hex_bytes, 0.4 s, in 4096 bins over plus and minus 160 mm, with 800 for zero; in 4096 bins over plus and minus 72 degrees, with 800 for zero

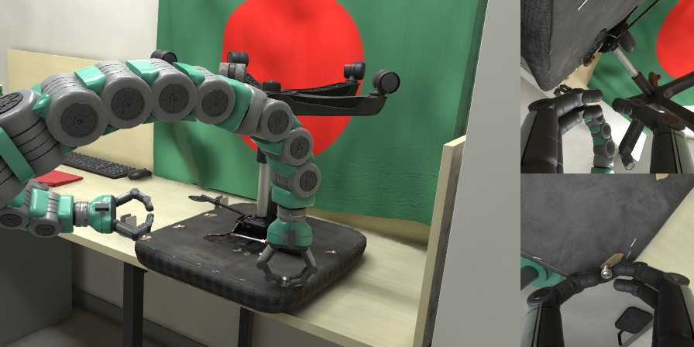R 91 519 1103, 0 100 0, 100 0 2, 15, tips 0 -17 129, 12 16 131, -12 15 130. L -223 439 1271, 98 -1 22, -16 -70 70, 11, tips 0 15 130, 12 -13 131, -12 -14 131. Camera 591, 2 25 97, 100 -7 0

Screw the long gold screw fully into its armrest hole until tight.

81C8378017FF7FF28BE0F800800800800800800800800800800800800800800800E9E800800800800800800800800800
